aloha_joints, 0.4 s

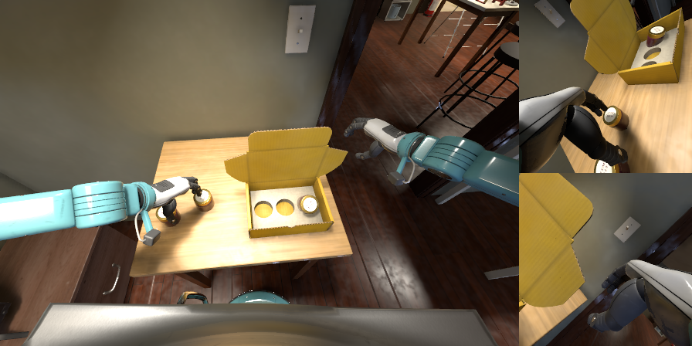R joints 51 71 -65 113 28 -20 47, 536 -267 955, 41 20 -89, 80 39 46, 53, tips 15 13 124, 21 81 125, 4 81 126. L joints 59 69 -87 137 25 -54 56, 371 203 883, 3 1 -100, -88 47 -3, 78, tips 15 0 124, 21 -93 125, 4 -93 125. Torso joints 326. Base. Camera 134 1 1371, 58 1 -81, 1 -100 0
[1.038, 1.203, -1.519, 2.395, 0.431, -0.947, 0.986, 0.81, 0.015, 0.000, 0.124, 0.021, -0.093, 0.125, 0.004, -0.093, 0.125, 0.888, 1.231, -1.128, 1.967, 0.489, -0.358, 0.812, 0.56, 0.015, 0.013, 0.124, 0.021, 0.081, 0.125, 0.004, 0.081, 0.126, 0.326, 0.000, 0.000, 0.000]

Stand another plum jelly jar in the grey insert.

[0.994, 1.422, -1.516, 2.312, 0.492, -0.673, 0.905, 0.82, 0.015, 0.000, 0.124, 0.021, -0.093, 0.125, 0.004, -0.093, 0.125, 0.888, 1.231, -1.129, 1.967, 0.490, -0.359, 0.811, 0.56, 0.015, 0.012, 0.124, 0.021, 0.082, 0.125, 0.004, 0.080, 0.125, 0.326, 0.000, 0.000, 0.000]
